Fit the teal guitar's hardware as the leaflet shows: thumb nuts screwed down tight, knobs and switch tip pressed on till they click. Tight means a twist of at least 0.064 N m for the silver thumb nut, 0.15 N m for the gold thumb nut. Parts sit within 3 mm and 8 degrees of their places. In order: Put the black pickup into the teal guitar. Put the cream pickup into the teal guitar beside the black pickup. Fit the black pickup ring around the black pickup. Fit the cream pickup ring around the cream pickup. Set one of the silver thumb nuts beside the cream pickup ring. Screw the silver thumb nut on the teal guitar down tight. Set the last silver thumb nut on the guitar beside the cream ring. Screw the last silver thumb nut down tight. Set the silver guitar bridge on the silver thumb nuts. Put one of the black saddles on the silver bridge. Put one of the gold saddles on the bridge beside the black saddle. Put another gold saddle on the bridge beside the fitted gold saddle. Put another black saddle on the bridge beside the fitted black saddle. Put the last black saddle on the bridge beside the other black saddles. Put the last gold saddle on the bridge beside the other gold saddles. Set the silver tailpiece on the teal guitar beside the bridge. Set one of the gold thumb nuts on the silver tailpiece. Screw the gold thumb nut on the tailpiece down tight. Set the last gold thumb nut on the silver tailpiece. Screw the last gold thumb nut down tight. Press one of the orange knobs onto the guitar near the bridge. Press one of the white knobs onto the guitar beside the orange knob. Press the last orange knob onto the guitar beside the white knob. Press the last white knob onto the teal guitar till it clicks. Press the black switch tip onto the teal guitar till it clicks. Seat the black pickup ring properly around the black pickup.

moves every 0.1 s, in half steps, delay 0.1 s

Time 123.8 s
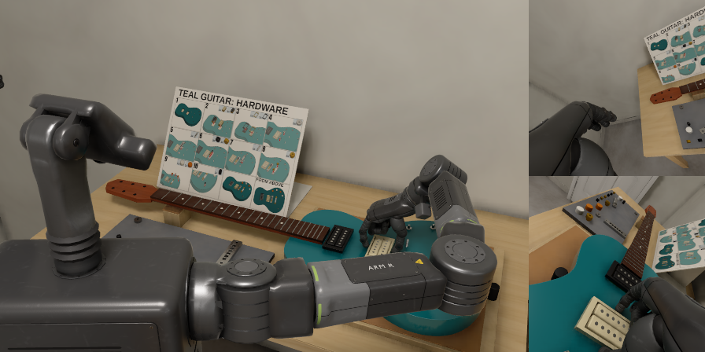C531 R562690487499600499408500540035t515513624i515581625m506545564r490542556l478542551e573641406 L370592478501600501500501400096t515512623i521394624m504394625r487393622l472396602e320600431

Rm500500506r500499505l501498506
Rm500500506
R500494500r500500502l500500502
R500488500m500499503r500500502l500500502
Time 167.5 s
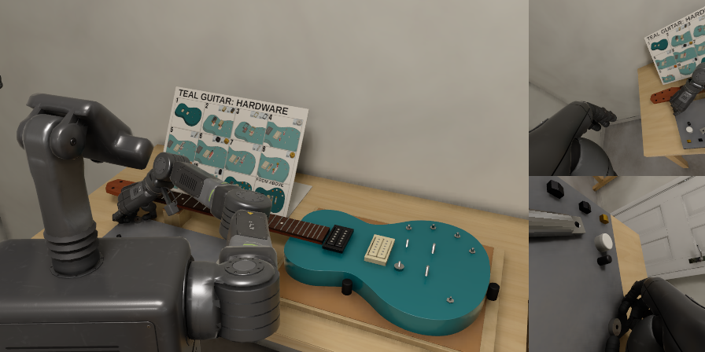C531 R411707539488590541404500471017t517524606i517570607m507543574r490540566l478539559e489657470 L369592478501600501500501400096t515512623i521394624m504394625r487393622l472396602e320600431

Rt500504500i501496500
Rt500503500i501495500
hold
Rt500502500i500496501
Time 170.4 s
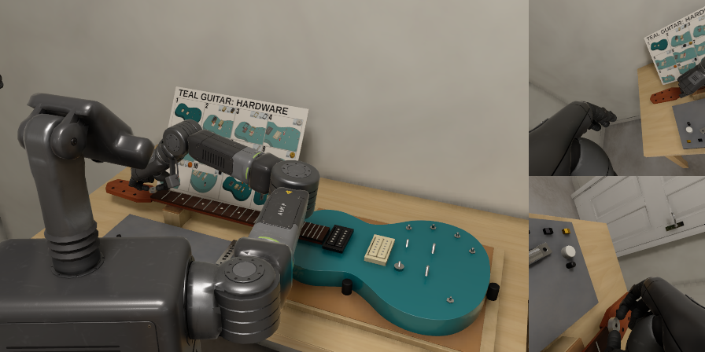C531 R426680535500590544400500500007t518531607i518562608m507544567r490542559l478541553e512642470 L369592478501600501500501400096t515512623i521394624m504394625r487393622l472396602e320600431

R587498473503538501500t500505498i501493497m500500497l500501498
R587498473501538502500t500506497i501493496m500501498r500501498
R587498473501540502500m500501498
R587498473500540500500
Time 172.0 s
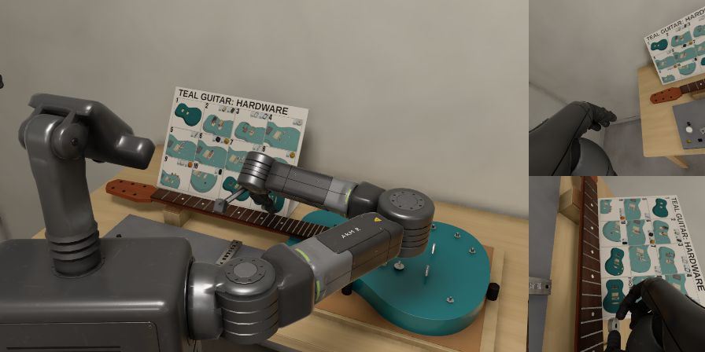C531 R501680514539589524457494590008t517531607i518561608m507545563r490543556l478542551e559639439 L369592478501600501500501400096t515512623i521394624m504394625r487393622l472396602e320600430

R588498475502540499500m500499502r500499501l501499501
R588498475500540500500
R586498476501538502500m500499502r500499502l501499502
R589498477501538502500
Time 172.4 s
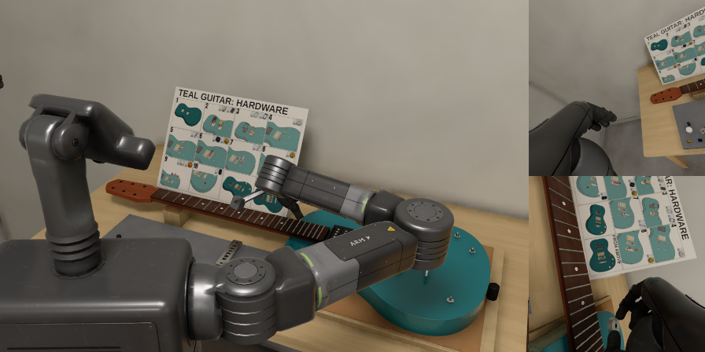C531 R519680508544589514484493598007t517531607i518561608m507544565r490542557l479541552e564639430 L369592478501600501500501400096t515512623i521394624m504394625r487393622l472396602e320600431

R589498477502538499500m500500502
R589496477502540499500
R588498475502538499500
R589498477502538499500e514492464
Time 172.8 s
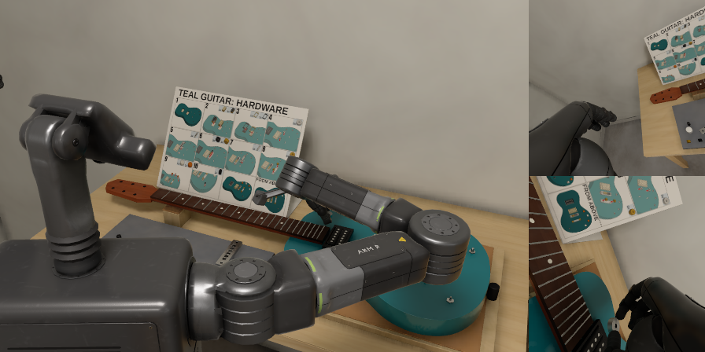C531 R535680504546589504507491599007t517531607i518561608m507544566r490542559l479541553e568639422 L369592478501600501500501400096t515512623i521394624m504394625r487393622l472396602e320600431

R589498477503540501500
R589496477503538501500
R593500472500526500500
R598498472500514500500
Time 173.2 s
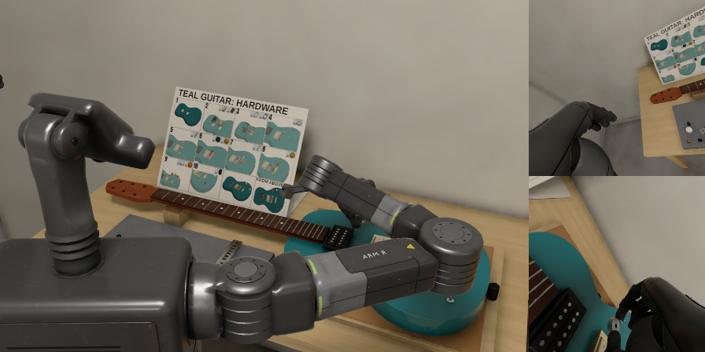C531 R556680498544589492536490593007t517531607i518561608m507544567r490542559l479541553e571638415 L369592478501600501500501400096t515512623i521394624m504394625r487393622l472396602e320600430

R595498471500506500500
R589502472
R569512477
R552522483
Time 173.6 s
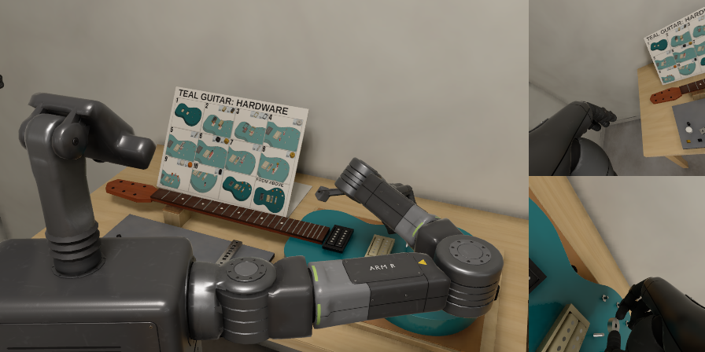C531 R575681492544589490540490591007t517531607i518561608m507544567r490542559l479541553e574638403 L369592478501600501500501400096t515512623i521394624m504394625r487393622l472396602e320600430

R528528493
R512528497
R500518500
hold
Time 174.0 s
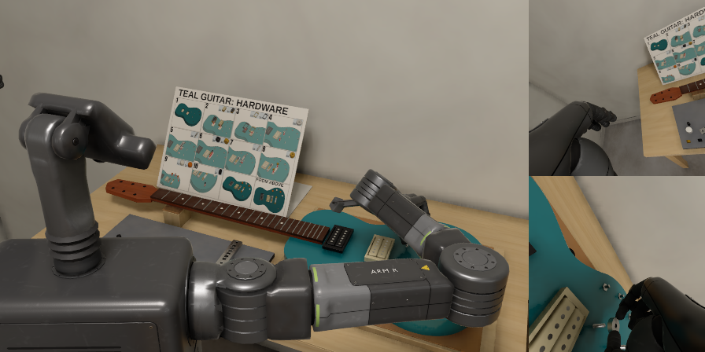C531 R580687491544589490540490591007t517531607i518561608m507544567r490542559l479541553e574638398 L369592478501600501500501400096t515512623i521394624m504394625r487393622l472396602e320600430

Rr500500501
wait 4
R496496502
hold
hold
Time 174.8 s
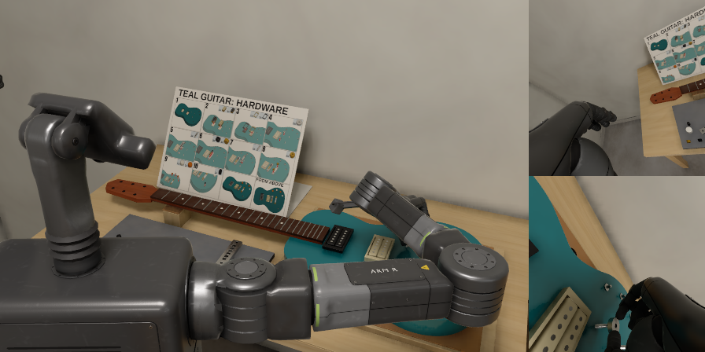C531 R580687491544589490540490591007t517531607i518561608m507544567r490542560l479541553e574638398 L369592478501600501500501400096t515512623i521394624m504394625r487393622l472396602e320600430

hold
R498502501499502498500
R498506501496502497500
R498506501
R499504498
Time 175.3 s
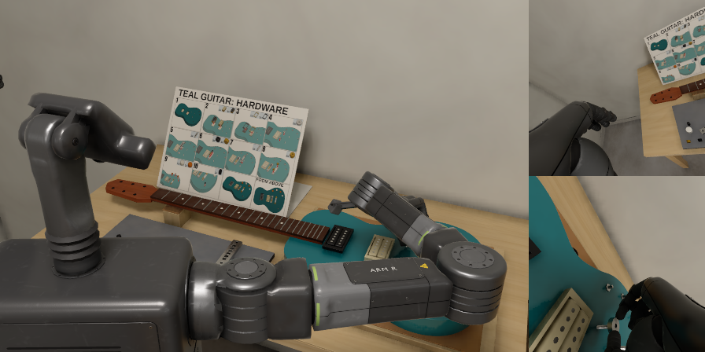C531 R580688491545589489541491591007t517531607i518561608m507544567r490542560l479541553e574638400 L369592478501600501500501400096t515512623i521394624m504394625r487393622l472396602e320600430

R499506498
R499508498
hold
Ri501495497r499500499
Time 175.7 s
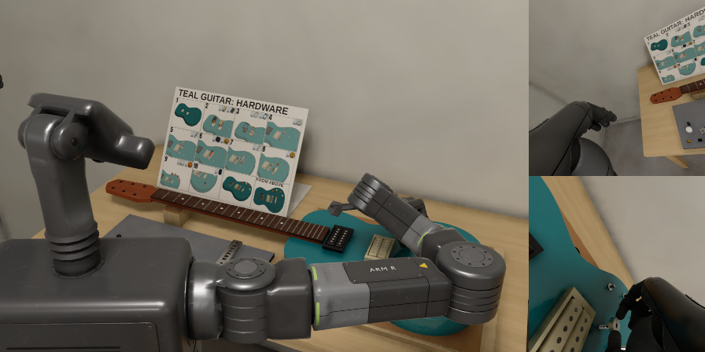C531 R580689491545589489541491591007t517531607i518562608m507544567r490542560l479541553e574639400 L369592478501600501500501400096t515512623i521394624m504394625r487393622l472396602e320600430

Rt501503499i501494497m500500498r499500498l500500499
Ri501493497l500501499
Rt501504498i501492496m500500497r500501498l500501498
R500504500t501505498m500501498r500501498
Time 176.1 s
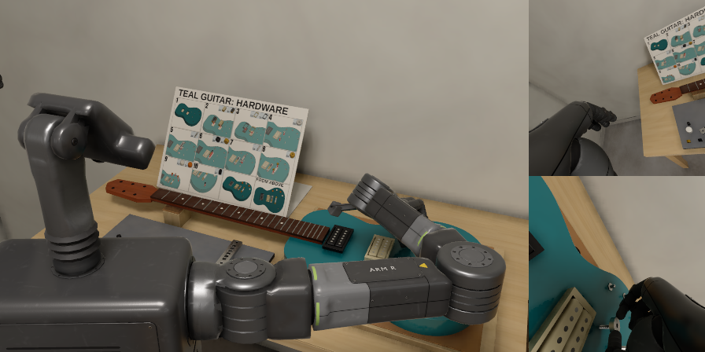C531 R580689491545589489541491591007t517531606i518562608m507544565r490542558l479541553e574639400 L369592478501600501500501400096t515512623i521394624m504394625r487393622l472396602e320600430

R501502502
hold
R498500501
hold
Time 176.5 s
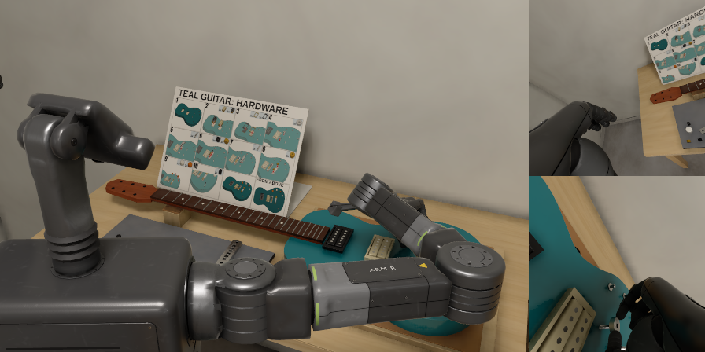C531 R580689491545589489541491591007t517531606i518562608m507545563r490543556l478542551e574639400 L369592478501600501500501400096t515512623i521394624m504394625r487393622l472396602e320600430

R497502499
R496502497
R498502496
R500500496
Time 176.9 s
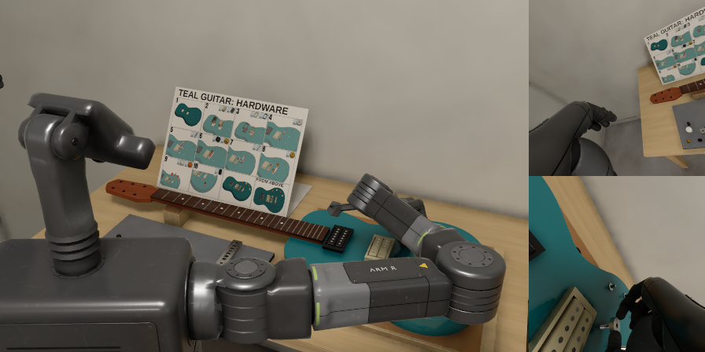C531 R580689491545589488541491591008t517531607i518562608m507545563r490543556l478542551e574639400 L369592478501600501500501400096t515512623i521394624m504394625r487393622l472396602e320600430

R504498498t500503498i501494497m500500499
Rt500501499i501496498m500500501
R503496501m500499502r500499501l500499501
Rt500502499m500499503r500499502l500499502
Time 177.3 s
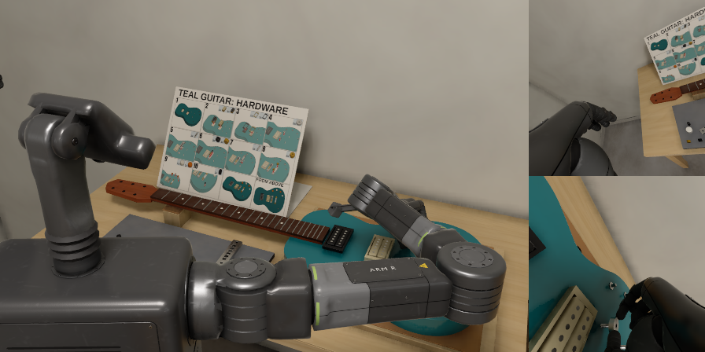C531 R580689491545589488541491591008t518531607i518561607m507545563r490543556l478542551e574639400 L369592478501600501500501400096t515512623i521394624m504394625r487393622l472396602e320600430

R500498504
hold
R498500501t500504498i501496498
R497502499t500505497i500495498m500500499r500501499l501501499
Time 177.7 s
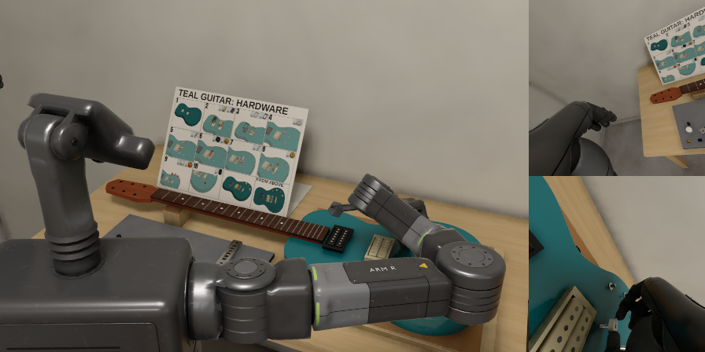C531 R580689491545589488541491591007t517530608i518561607m507544566r490542558l478541553e574639400 L369592478501600501500501400096t515512623i521394624m504394625r487393622l472396602e320600430

Rm500501498r500501498
Rt500503498i500496498
Rt500502498m499500500r500499500
Rm500499502r500499501l500499501
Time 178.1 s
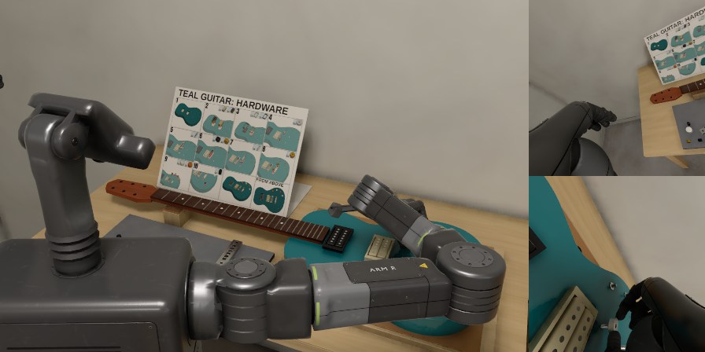C531 R580690491545589488541491591008t517530607i518561607m507545564r490543557l479541552e574639400 L369592478501600501500501400096t515512623i521394624m504394625r487393622l472396602e320600430

Rr500499502
Rl500499502
hold
R500500500
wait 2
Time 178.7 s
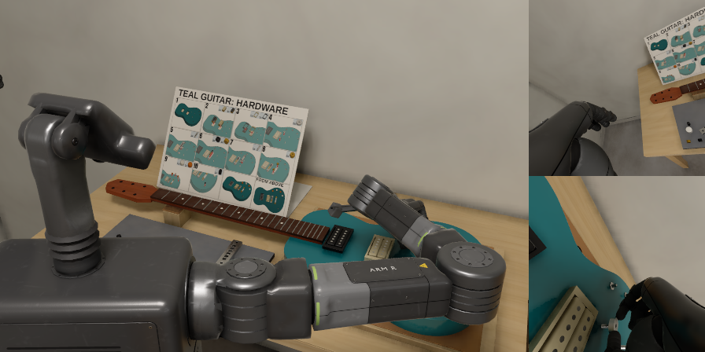C531 R580690491545589488541491591007t517530607i518561607m507544566r490541559l478540554e574639400 L369592478501600501500501400096t515512623i521394624m504394625r487393622l472396602e320600430

R500494500t500503498
R500490500
R500486500t500502499i500497499
R498488501
